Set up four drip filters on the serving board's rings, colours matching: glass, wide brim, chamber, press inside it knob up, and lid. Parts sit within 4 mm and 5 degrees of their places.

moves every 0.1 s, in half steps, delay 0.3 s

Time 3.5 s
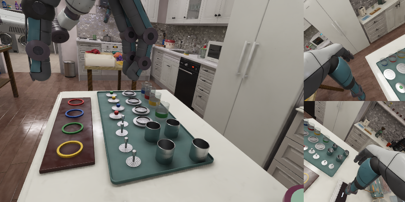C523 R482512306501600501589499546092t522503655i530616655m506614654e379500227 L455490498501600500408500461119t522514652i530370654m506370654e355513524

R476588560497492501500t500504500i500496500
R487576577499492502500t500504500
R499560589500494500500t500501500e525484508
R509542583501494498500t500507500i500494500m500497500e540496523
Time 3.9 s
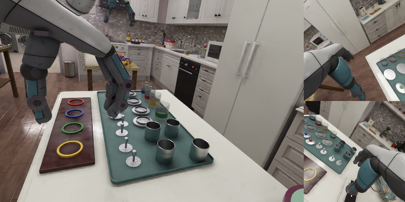C523 R476532313500600500586500550079t521508653i530607655m506607654e378527230 L455490498501600500408500461119t522514652i530370654m506370654e355513524

R514526573503494499500t500501500i501500500m500499500e549540544
R518518566i500501500m500501500e552566556
R523518573502494501500m500501500e560566567
R532514586500494500500m500501500e569556576
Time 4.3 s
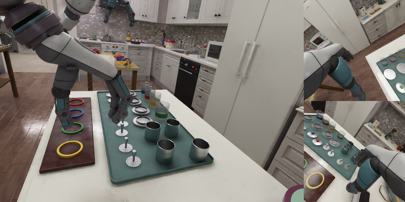C523 R476543329500600499584500554072t522512654i530603655m506605655e383527233 L455490498500600500408500461119t522514652i530370654m506370654e355514524

R537510598501494498500e574552588
R543508603501494498500
R549506602499492497500
R551506601498492499500
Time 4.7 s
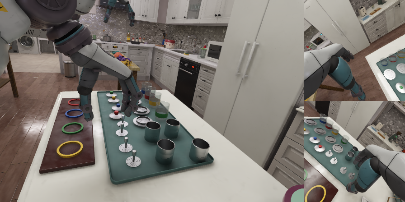C523 R481547345499600500582500557074t521511653i530605655m506606654e395540246 L455490498500600500408500461119t522514652i530370654m506370654e355513524

R554506600501492498500
R558506597501492498500e557526608
R559506596501494498500e549524609
R561510595501494498500
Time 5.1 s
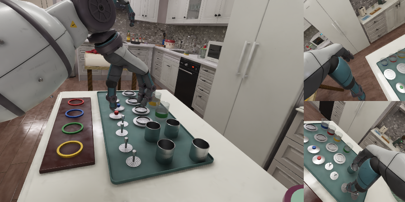C523 R491548367499600500579501562074t521511653i530605654m506606654e411548267 L455490498500600500408500461119t522514652i530370654m506370654e355514524

R562512593501494498500
R564518589501492498500
R564522585499492497500
R562528580499494497500
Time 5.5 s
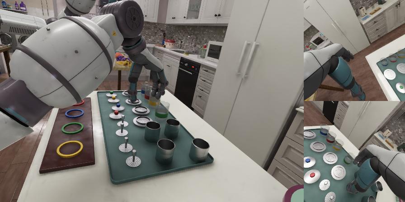C523 R503549387499600500576500566074t521511653i530605654m506606654e422552289 L455490498500600500408500461119t522514652i530370654m506370654e355513524

R554528566501494498500
R538526544502494496500
R523516521502496496500
R509510505
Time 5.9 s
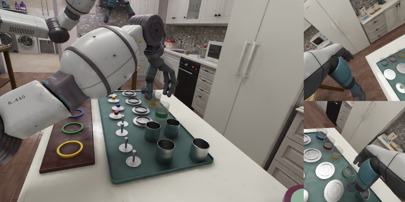C523 R516554404499600499572501569074t521511653i530605654m506606654e429550309 L455490498500600500408500461119t522514652i530370654m506370654e355514524

hold
hold
hold
hold
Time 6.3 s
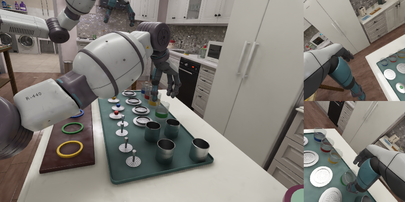C523 R520556409500600500570500571075t521511653i530605654m506606654e431549316 L455490498500600500408500461119t522514652i530370654m506370654e355514524

hold
R500500500500498500500e507476479
Re513454462
Re515442454
Re513444457
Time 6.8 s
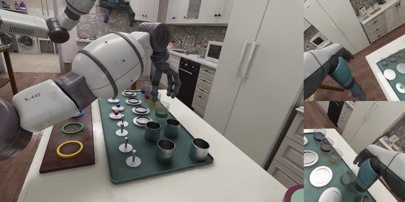C523 R520557409501600500570500571075t521511653i530605654m506606654e431549315 L455490498500600500408500461119t522514652i530370654m506370654e355514524

Re512442459
Re511442465
Re509440469
Re508440471
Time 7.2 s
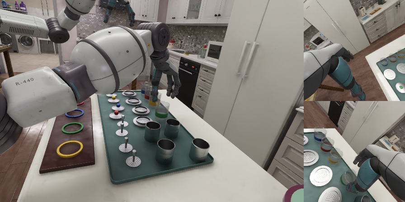C523 R520557409501600499570500572075t521511653i530605654m506606654e433539307 L455490498500600500408500461119t522514652i530370654m506370654e355514524

Re507440474
Re507442479
Re504440479
Re506442485
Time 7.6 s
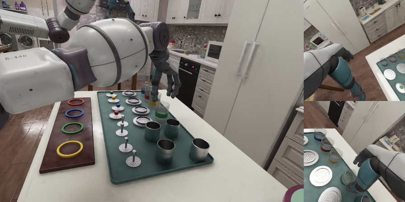C523 R520557409501600499570500572075t521511653i530605654m506606654e435527301 L455490498500600500408500461119t522514652i530370654m506370654e355514524

Re503440486
Re503440490
Re503440495
R499500502e502442496
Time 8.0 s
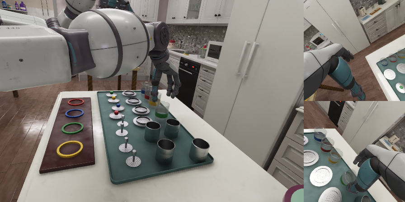C523 R520557409501600500570500572075t521511653i530605654m506606654e437515297 L455490498501600500408500461119t522514652i530370654m506370654e355514524

Re501442498
Re500442500
Re500440504
Re498452504
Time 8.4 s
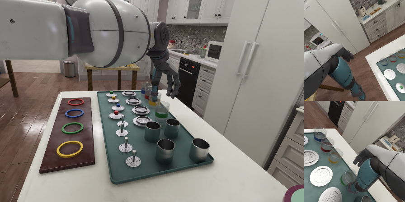C523 R520557409501600500570500572075t521511653i530605654m506606654e437503296 L455490498500600500408500461119t522514652i530370654m506370654e355514524

hold
hold
R500502500
hold
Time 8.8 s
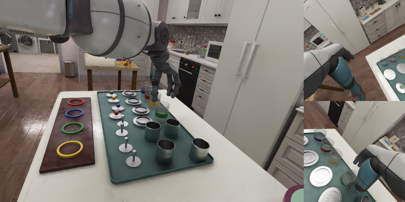C523 R520556409501600500570499571075t521511653i530605654m506606654e437491296 L455490498501600500408500461119t522514652i530370654m506370654e355514524

hold
R503514499
R504532497e503512504
R503550499501500503500e501516503
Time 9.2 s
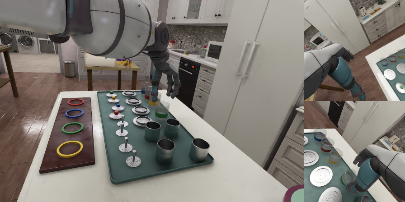C523 R520557409501600500570500571075t521511653i530605654m506606654e437491296 L455490498500600500408500461119t522514652i530370654m506370654e355514524

R502554501e501518503
R500548500e501516503
R498538499t500501500i500498500m500498500
R500522500t500505500i500495500m500495500
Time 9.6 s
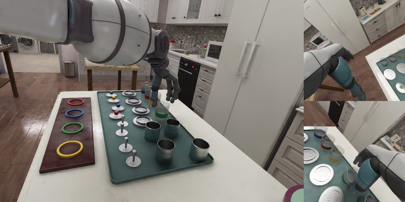C523 R521564409500600500570500571075t521511653i530605654m506606654e438493297 L455490498501600500408500461119t522514652i530370654m506370654e355514524

R500514500t500508500i500491500m500491500
Rt500511500i500489500m500490500
Rt500510500i500489500m500489500
Rt500510500i500489500m500489500
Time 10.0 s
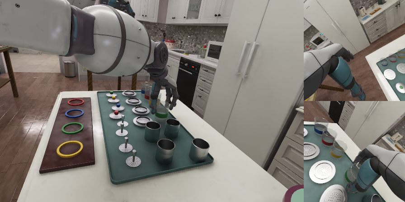C523 R521571409499600500570500571069t522513654i530602654m506603655e438496298 L455490498500600500408500461119t522514652i530370654m506370654e355514524

Rt500497500i500501500m500489500
Rt500502499i500499499m500501499
Rt500508498i500497499m500502499
Rt500515498i500494499m500502499
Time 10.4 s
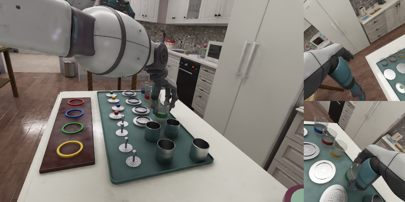C523 R521571409500600500570500571051t522520654i530592655m506592655e438496298 L455490498500600500408500461119t522514652i530370654m506370654e355514524

Rt500511499
R500498500t501511499i500492499m500495499
R500486500t501510499
R500468500
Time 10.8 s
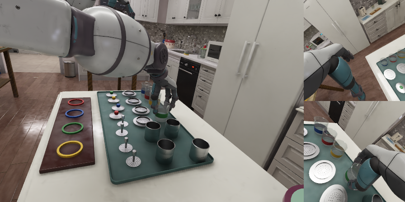C523 R521571409500600500570500571051t521522653i530593654m506593655e438496298 L455490498500600500408500461119t522514652i530370654m506370654e355514524

R496442498
R485424494e490464479
R458426481500504500500e482458457
R431442469500508500500e475464440
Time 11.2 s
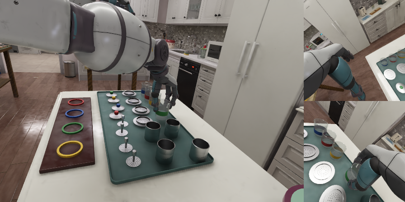C523 R521567409500600500570500571051t521521653i530592654m506592655e438495297 L455490498500600500408500461119t522514652i530370654m506370654e355514524

R412464457500512500500e467476424
R404476455500514500500e464484423
R402490454499516502500e461490423
R403492457499516502500e461492428
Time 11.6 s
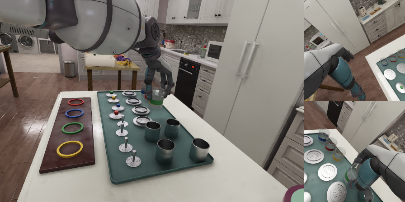C523 R511554404500600501573499569051t521521653i530592654m506592655e434488289 L455490498500600500408500461119t522514652i530370654m506370654e355514524

R401496456499518502500e462496435
R400506455499518502500e463506440
R401502456499518502500e462504442
R402508454499518502500e462506447
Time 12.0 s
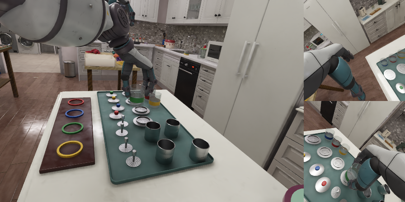C523 R491551395501600501580499560051t521521653i530592654m506592655e427485274 L455490498501600500408500461119t522514652i530370654m506370654e355513524

R402510454499518502500e463508449
R401516456499518502500e463512454
R403520457499516502500e465512455
R405524457498514504500e465516459
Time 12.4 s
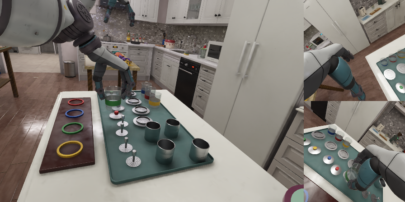C523 R471552385501600501587499549051t521521653i530592654m506592655e419487261 L455490498501600500408500461119t522514652i530370654m506370654e355514524

R413528459499512502500e467516463
R424536465499510502500
R449538476
R474534489
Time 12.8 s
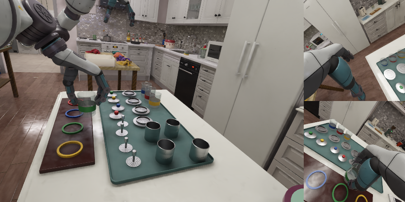C523 R451557376501600501592499539051t521521653i530592654m506592655e411490252 L455490498501600500408500461119t522514652i530370654m506370654e355514524

R493520496
R500508500499500502500
hold
hold
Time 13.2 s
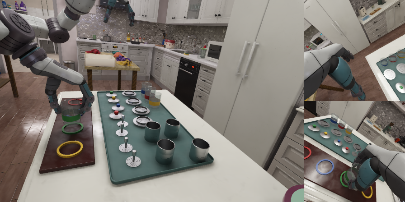C523 R442564372501600500593499536051t521521653i530592654m506592655e407493247 L455490498501600500408500461119t522514652i530370654m506370654e355514524

R500504500
R501510498
R501516498
R500520500
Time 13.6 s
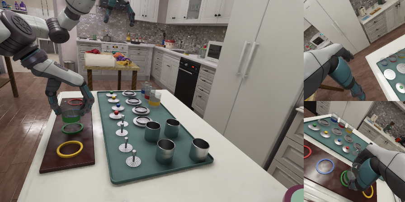C523 R442564372500600500593500536051t521521653i530592654m506592655e407494247 L455490498500600500408500461119t522514652i530370654m506370654e355514524

R500518500
R500512500
hold
hold
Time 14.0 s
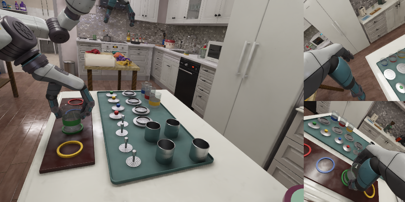C523 R442568372500600500593500536051t521521653i530592654m506592655e407495247 L455490498500600500408500461119t522514652i530370654m506370654e355514524

hold
R500502500t501505500i500496500m500498500
R500504500t500501500i500499500m500499500
Rt500499500i500501500m500501500
hold
Rt500499500i500501500m500502500
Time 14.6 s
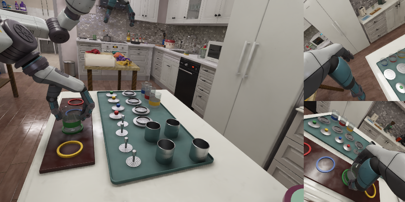C523 R442569372500600500593500536051t521521653i530592654m506592655e407495248 L455490498500600500408500461119t522514652i530370654m506370654e355514524

R500496500i500502500m500502500
R500492500t500495500i500506500m500505500
R500484500t500493500i500509500m500509500
R500468500t500493500i500509500m500509500
R502450501e496480495
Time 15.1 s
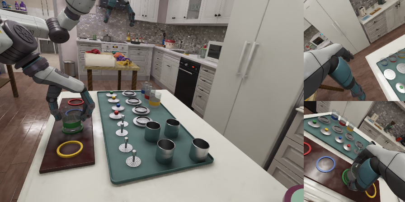C523 R442569372500600500593500536055t521519653i530594655m506594655e407495248 L455490498500600500408500461119t522514652i530370654m506370654e355514524

R505440507e502472501
R512440515t500502500i500499500m500499500
R532456542t500502500
R554474569
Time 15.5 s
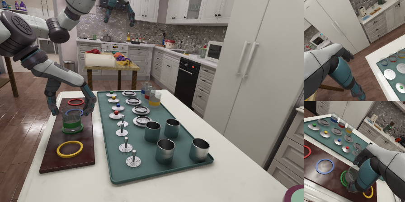C523 R442563372500600500593500536071t521512653i530604655m505604655e407493247 L455490498500600500408500461119t522514652i530370654m506370654e355514524

R566490586e570472586
R570494590
R570494590
R567498589e556486592
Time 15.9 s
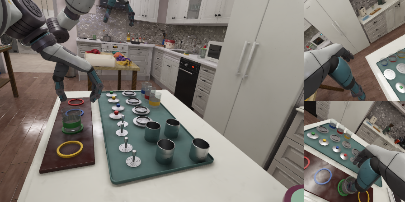C523 R448553379500600500593500536069t521513653i530603655m505603655e413488254 L455490498501600500408501461119t522514652i530370654m506370654e355514524

R567498589e551486592
R568500590e545490591
R568504590e541496591
R569504588e536500591 Le500502500
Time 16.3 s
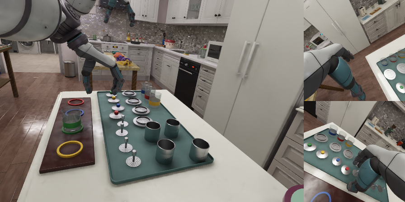C523 R462553398499600500593501536069t521513653i530603655m505603655e426484273 L455490498500600500408500461119t522514652i530370654m506370654e355514524

R569502588e533500594
R569502588e529506592
R569508588e525506594
R569512588
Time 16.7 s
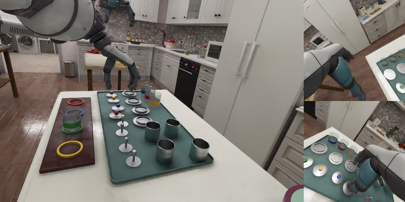C523 R476553416499600499593501536069t521513653i530603655m505603655e435482293 L455490498500600500408500461119t522514652i530370654m506370654e355514524

R571508589
R568512587e514512599
R565514583
R560516576
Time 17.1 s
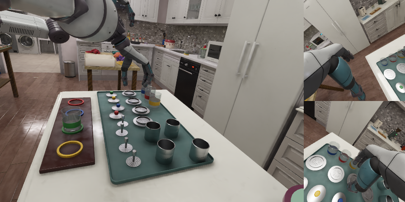C523 R490553435499600500593501536069t521513653i530603655m505603655e440483313 L455490498500600500408500461119t522514652i530370654m506370654e355514524

R542524553
R526524529
R512516508
hold
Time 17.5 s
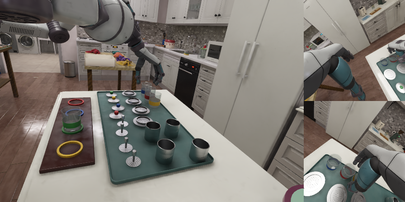C523 R503556452499600500593501536069t521513653i530603655m505603655e443487333 L455490498500600500408500461119t522514652i530370654m506370654e355514524

hold
hold
R502514501
R503526499
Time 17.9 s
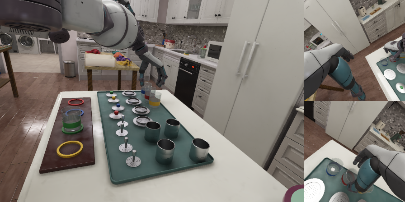C523 R507559456499600500593501536069t521513653i530603655m505603655e443489338 L455490498500600500408500461119t522514652i530370654m506370654e355514524

R501540498e502512505
R501542498
R500540500
R500530500t500501500i500498500m500498500
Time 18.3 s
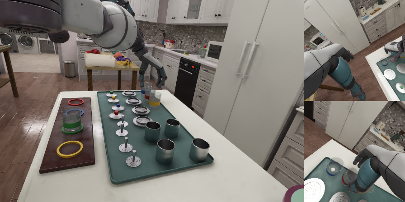C523 R507561456500600500593500536069t521513653i530603655m505603655e443491338 L455490498501600500408500461119t522514652i530370654m506370654e355514524

R500518500t500505500i500495500m500494500
R500510500t500508500i500491500m500491500
R500504500t500511500i500490500m500489500
Rt500511500i500489500m500489500
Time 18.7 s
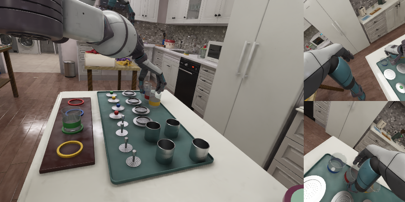C523 R507569456500600500593500536069t521513653i530602655m505603655e443494339 L455490498500600500408500461119t522514652i530370654m506370654e355514524

Rt500498500i500489500m500493500
Rt500502500i500499500m500499499
Rt500508498i500499499m501499498
Rt501514498i499499499
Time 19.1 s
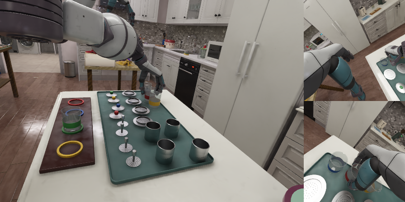C523 R507571456500600500593500536051t521521654i530593655m505593655e443495339 L455490498500600500408500461119t522514652i530370654m506370654e355514524

Rm500498499
Rt501511499i499493499m500494499
R500498500
R500486500
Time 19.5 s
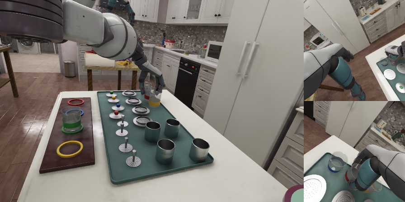C523 R507571456500600500593500536051t521521653i530592655m506593654e443495339 L455490498500600500408500461119t522514652i530370654m506370654e355514524

R498470499t500511499i500493499
R495452497
R485446494e498468486
R456458484e498464470
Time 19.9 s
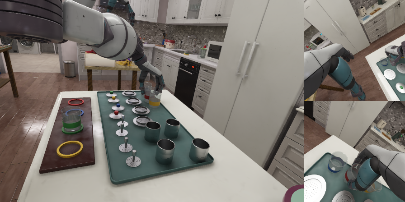C523 R507570456500600500593500536050t522521653i530592655m505592655e443495339 L455490498500600500408500461119t522514652i530370654m506370654e355514524

R424478472e498472452
R407490463e497482440
R400494462e496484446
R398494463e495488448
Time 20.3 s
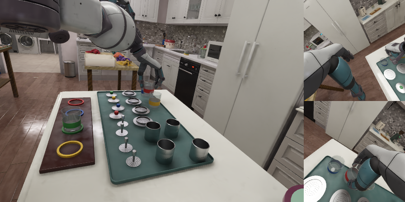C523 R503561454500600500593500536050t522521653i530591655m505592655e443489335 L455490498500600500408500461119t522514652i530370654m506370654e355514524

R396496462e494488454
R397502460e493488456
R398496463e493488461
R397502460e494496468
